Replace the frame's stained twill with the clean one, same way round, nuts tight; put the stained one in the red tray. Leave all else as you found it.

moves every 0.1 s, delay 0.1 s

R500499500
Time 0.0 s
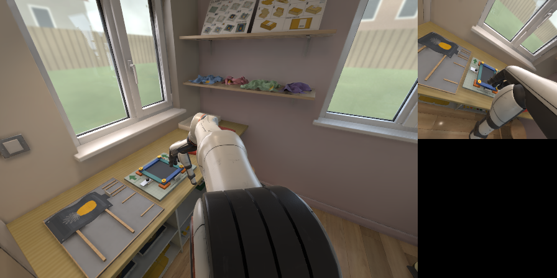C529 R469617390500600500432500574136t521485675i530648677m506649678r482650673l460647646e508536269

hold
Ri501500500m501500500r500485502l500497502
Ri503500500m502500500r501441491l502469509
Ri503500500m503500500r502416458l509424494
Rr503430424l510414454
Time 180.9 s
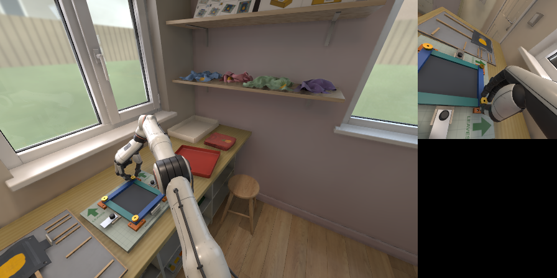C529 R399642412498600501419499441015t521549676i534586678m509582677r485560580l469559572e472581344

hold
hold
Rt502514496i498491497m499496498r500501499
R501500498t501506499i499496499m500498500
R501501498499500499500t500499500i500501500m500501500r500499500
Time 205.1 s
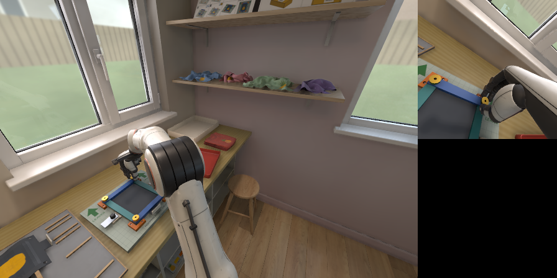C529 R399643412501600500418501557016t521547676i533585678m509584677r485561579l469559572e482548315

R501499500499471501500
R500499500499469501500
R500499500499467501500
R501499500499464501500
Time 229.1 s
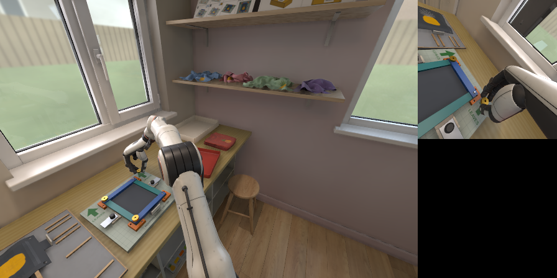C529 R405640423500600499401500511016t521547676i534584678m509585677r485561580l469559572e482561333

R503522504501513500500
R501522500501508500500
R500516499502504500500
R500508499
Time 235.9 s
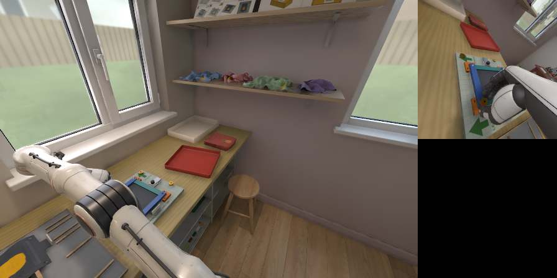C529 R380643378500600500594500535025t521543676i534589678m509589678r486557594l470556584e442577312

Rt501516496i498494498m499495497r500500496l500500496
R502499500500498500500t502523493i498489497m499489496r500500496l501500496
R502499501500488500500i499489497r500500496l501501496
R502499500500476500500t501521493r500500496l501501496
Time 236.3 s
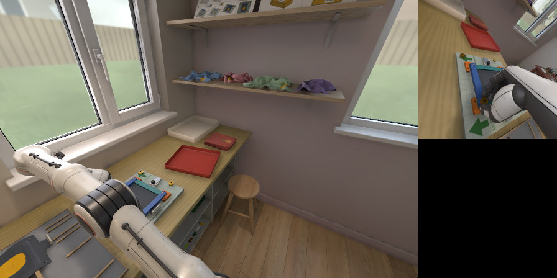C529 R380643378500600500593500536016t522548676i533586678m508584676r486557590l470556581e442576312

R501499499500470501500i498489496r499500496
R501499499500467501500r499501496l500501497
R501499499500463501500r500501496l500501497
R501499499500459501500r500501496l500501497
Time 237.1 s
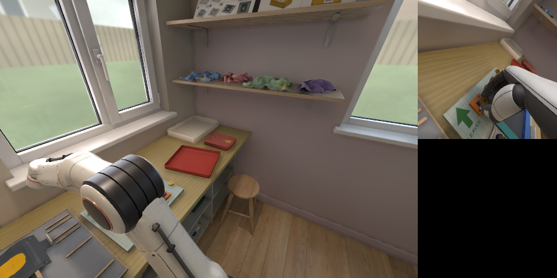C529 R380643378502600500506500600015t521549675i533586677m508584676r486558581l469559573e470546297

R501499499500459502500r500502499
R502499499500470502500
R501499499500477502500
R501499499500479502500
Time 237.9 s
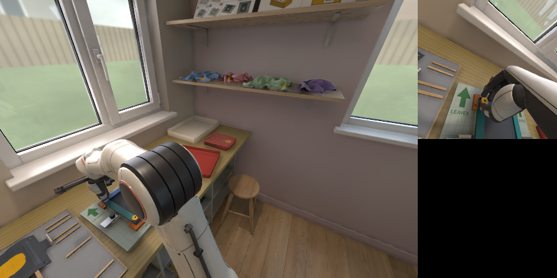C529 R380643378501600501427500568015t521549675i533586677m508584676r486560580l469559573e482542298

R501500500500481501500
R501499500500481501500
R501499500499480501500
R501500500499478501500
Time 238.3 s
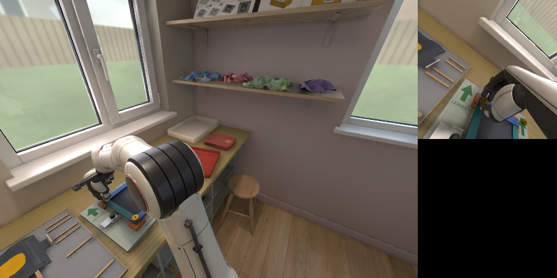C529 R380643378501600501412500548015t521549675i533586677m508584676r486560580l469559573e482543300

R501499499499476501500
R501500499499475501500
R501500499499473500500
R501500499499467500500t504519494m500492497r500501499
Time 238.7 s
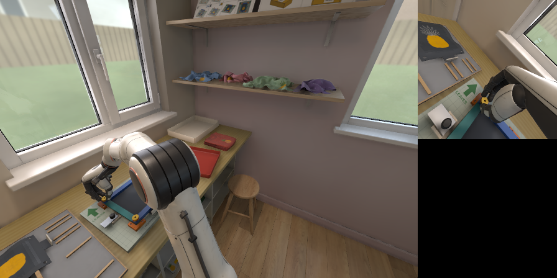C529 R380643378500600501400500509015t521549675i533586677m508584676r486560580l469559573e479547309

R501500499499462500500
R501500500499460500500
R501500499499460500500
R501501499499460500500
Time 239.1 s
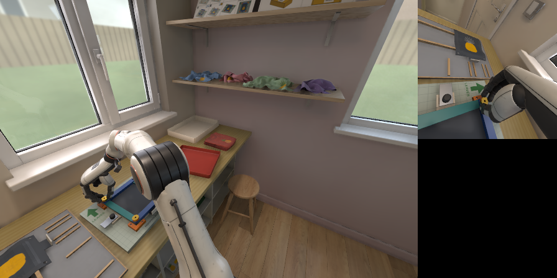C529 R380643378499600501412500453015t522549676i533586677m508583676r486561579l469559573e470558321

R501501499499463499500
R501501499499466498500
R501501499499472498500
R501501499499485498500
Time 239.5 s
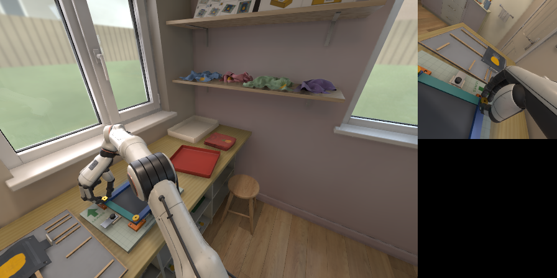C529 R380643378498600501449500414015t522549676i533586677m508583676r486561579l469559573e460574331

hold
Rt501520493
hold
R501499499500500500500
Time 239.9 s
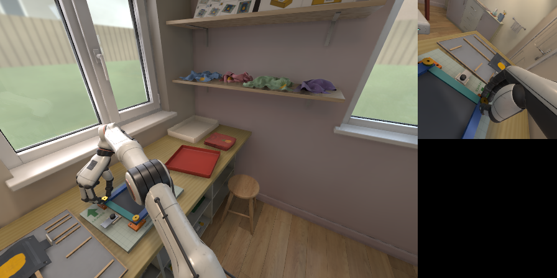C529 R380643378499600500456500410015t522548676i533586677m508583676r486561579l469559573e459576332

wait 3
Rt501514496i499492498m500495498
R502500499t500504499i500498499m500499499
R502501499500500499500t500499500i500501500m500501500
Rt500499500i500502500m500501500
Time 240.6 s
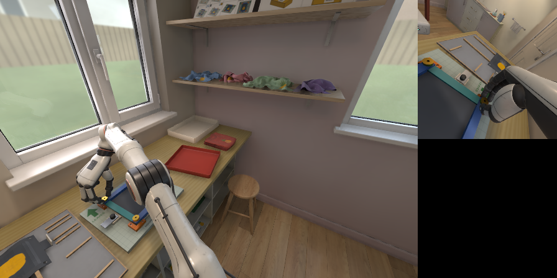C529 R380643378499600500457499410017t522547676i534586677m508584676r486561579l469559573e459577332

Rt500499500i500502500m500502500
Rt500499500i500503500m500503500
Rt501498500m500503500
Rt501498499i500501500m500503500
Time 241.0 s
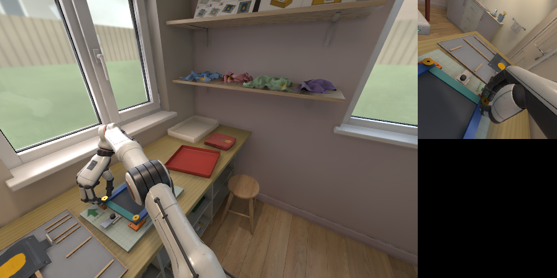C529 R380643378500600500457499410021t521545676i534589677m508586676r486561579l469559573e458577333

Rm500501500
Rt500498500i500501500m500503501r500497504l501498505
Rr500497509l500498505
Rt499498501m501503501r500497509l501497505
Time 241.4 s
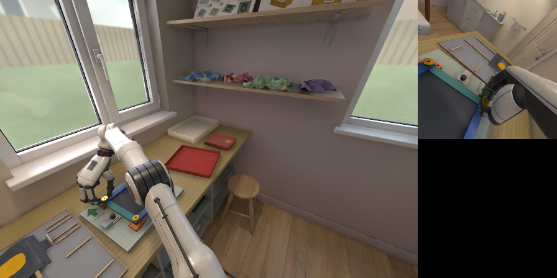C529 R380643378500600500457500410026t522543675i533590677m508589677r486559582l469558575e458577332

R501499500500503500500i500501501r500499503l501499506
R501499500500516500500r500500503l501499506
R501499500500528500500r500500503l500500505
R502499499500533501500r500501504
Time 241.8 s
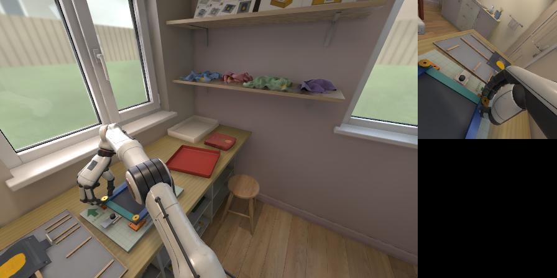C529 R380643378501600500443500418029t521541676i534592678m509591677r486557589l470556582e463569329

R501498499501536501500r500500503
R502498500501540501500
R502498500501541501500m500501500
R502498500502540501500
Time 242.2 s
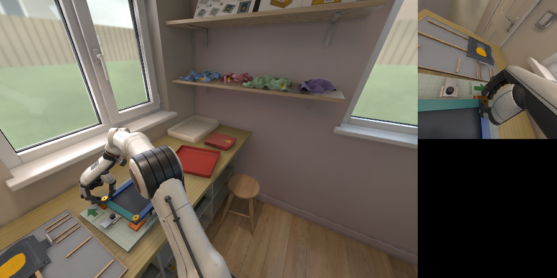C529 R380644378501600499411501455029t521541676i534592678m509591678r486557593l469556584e471557321

R501498499502539501500r500500501
R501498499502534501500
R501498499502528501500
R501498499502525501500
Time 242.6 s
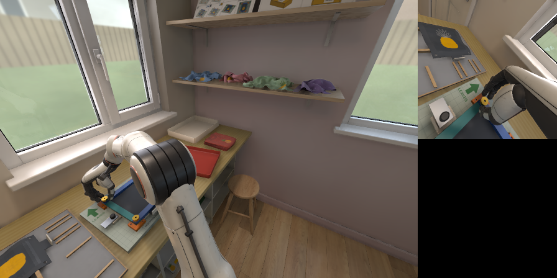C529 R380644378501600499401501515030t521541676i534592678m509592678r486557594l469556584e480545306

R501498499502524500500
R501498499501522500500
R500498499501520500500
R500498499501520500500
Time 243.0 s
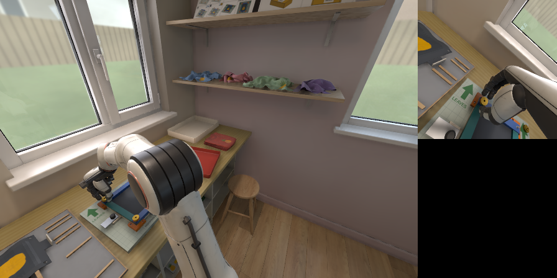C529 R381643378500600499411501545030t521541676i534592678m509592678r486557594l469556584e482543301

R500499498501519500500
R500499499501519500500
R500498499501520499500
R501498499501520499500
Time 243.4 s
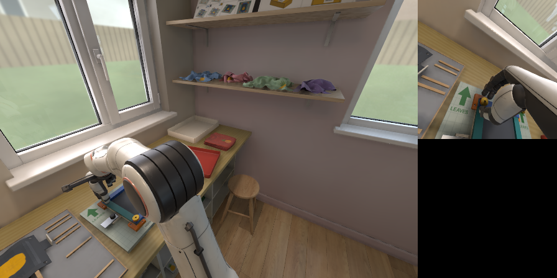C529 R380643378499600499431500572030t521541676i534592678m509592678r486557594l469556584e481542297

R501499499501521499500
R501499499501522499500
R500499500501522499500
R500498500501528499500
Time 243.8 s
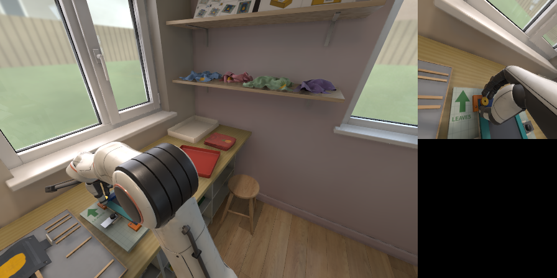C529 R380644378500600499454501589030t521541676i534592678m509592678r486557594l469556584e479542296

R501499500501536499500
R500499500501541499500
R500500500501544499500
R500500500501544499500
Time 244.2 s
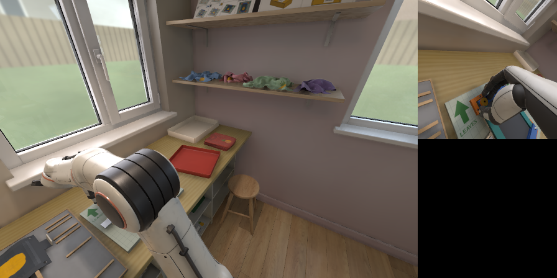C529 R380643378499600500512500599030t521541676i534592678m509592678r486557594l469556584e466549298

R501500500500543498500
R501500500499542498500
R501500499499539499500
R501500499500534499500
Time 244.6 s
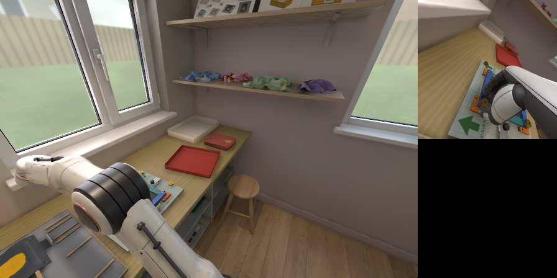C529 R380643378499600500564500577030t521541676i534592678m509592678r486557594l469556584e454559303

R502500500500531499500
R502500501499528499500
R501501500499516499500
hold
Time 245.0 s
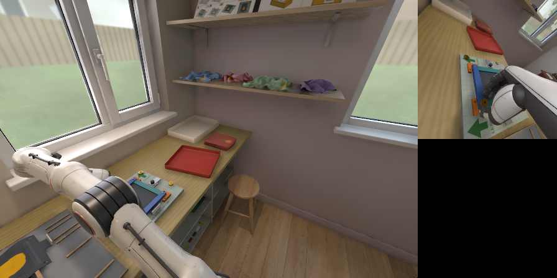C529 R380643378500600501593500536030t521541676i534592678m509592678r486557594l469556584e442577312

hold
R502499500
hold
hold
hold
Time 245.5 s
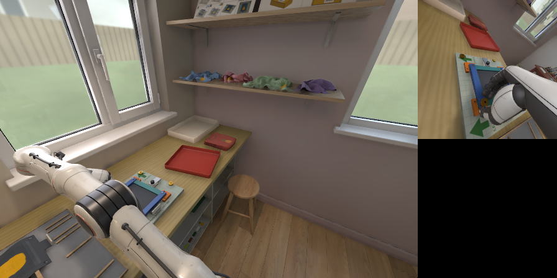C529 R380643378501600500594499535030t521541676i534592678m509592678r486557594l469556584e442577312

R502499501
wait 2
Ri500498499
R501499499t500505500i500494499m500495500
R501499498t500509500i500495500m500490500
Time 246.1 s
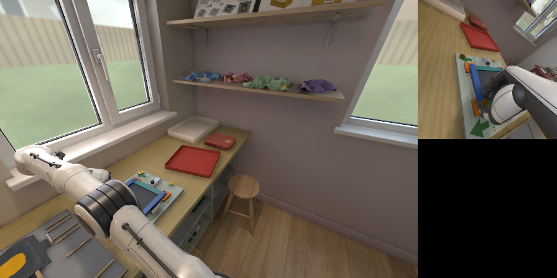C529 R381643378501600500594499535029t521541676i534590678m509592678r486557594l469556584e442577312

Rt500499500i500496500m500496500
R502499500500498500500t500497500i500496500m500495500
R502499500500487500500t500504499i500499499m500499499
R501498499500476501500t501512498i499497499m499496499r500501496l501500497
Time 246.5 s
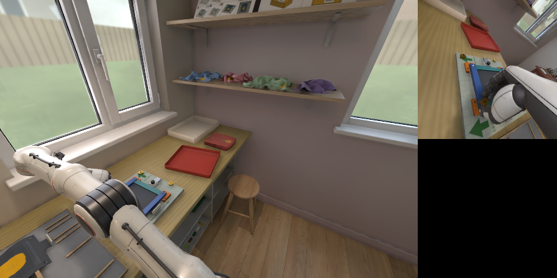C529 R381643378501600500592499538022t521542677i534585678m509585678r486557594l469556584e442577312

R501497499500471501500t502518495i499495498m499494497r500500496l501501496
R501498499500467501500t501517495i499492498m499493497r500500496
R501498499500463501500m500493497r499500496l501501496
R501497499500459501500t499515496i498491497r499500496
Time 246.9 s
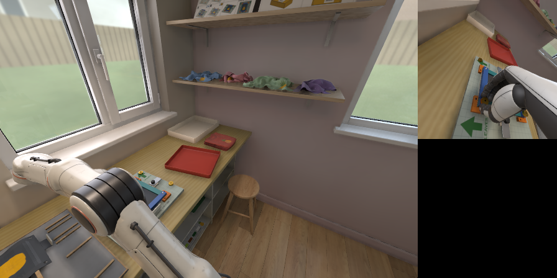C529 R381644378501600500565500576016t523547676i534585678m508584677r486557589l470557580e451562305

R501498499500457501500r500501496l500501497
R501498499500456501500r500501496l500501497
R502498499500455502500
R502498499500454502500r500501496l500501497
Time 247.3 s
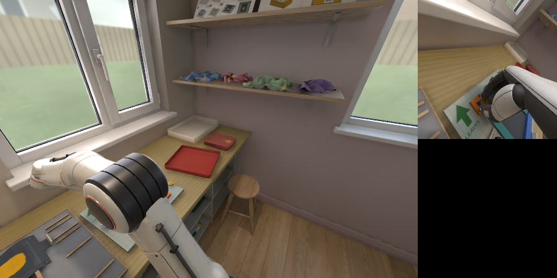C529 R380644378502600499497501600016t521547676i533584677m509584677r486558584l470558576e471546297

R502497500500460502500
R502498500501470502500
R502498500500476502500r499502498l500501498
R502498500500478502500
